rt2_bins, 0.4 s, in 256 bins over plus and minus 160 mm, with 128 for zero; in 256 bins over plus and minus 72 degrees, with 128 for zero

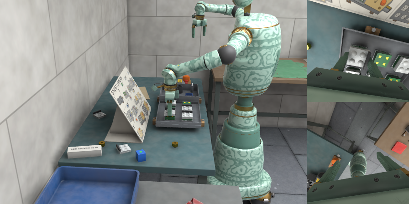R 419 -398 309, 1 0 -100, -50 -87 -1, 110. L 341 579 92, -1 0 -100, 26 -97 0, 55. Base. Camera -112 2054 792, 32 -86 -39, -94 -35 0

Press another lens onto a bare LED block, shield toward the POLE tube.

0 128 128 128 128 128 128 0 126 128 125 128 128 128 150 128 128 128
